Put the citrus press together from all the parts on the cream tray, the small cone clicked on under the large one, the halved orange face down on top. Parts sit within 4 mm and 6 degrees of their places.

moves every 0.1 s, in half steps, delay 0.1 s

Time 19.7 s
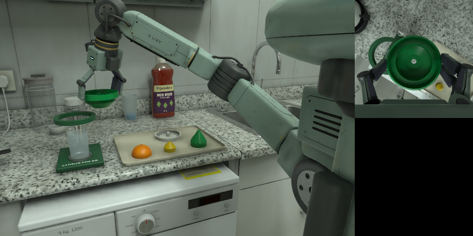C516 R436534431472593522562500579112e531521414

R435506440
R454506457
R470504474500500500500
R486502489
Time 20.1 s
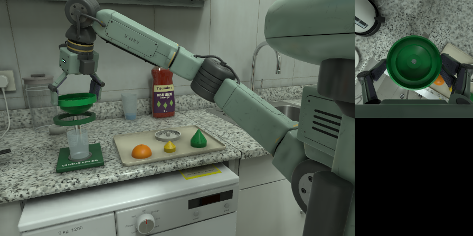C516 R425535421472593522562500578112e522520408

hold
hold
hold
R500512500
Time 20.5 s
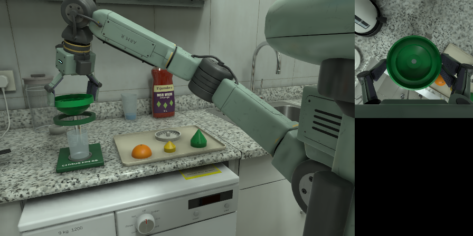C516 R424535421472593522562500578112e521520408

R500526500
R500536500
R500538500
R500534500
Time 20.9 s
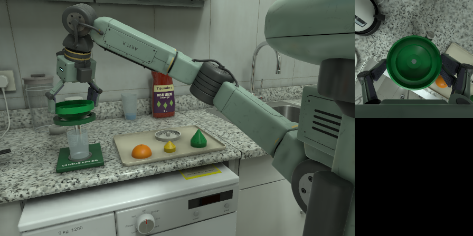C516 R424542421472593522562500578112e523524411

R500522500
R500510500
hold
R500502500
